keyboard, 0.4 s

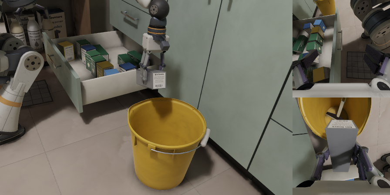R 52 444 824, -2 99 -15, -93 -7 -37, 55. L -533 420 1268, 48 65 -59, -84 15 -52, 120. Camera 818, 4 55 83, 100 -7 0

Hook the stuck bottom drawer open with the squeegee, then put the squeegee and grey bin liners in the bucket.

R> d49 r5 s75 k7 q5 l10 x4
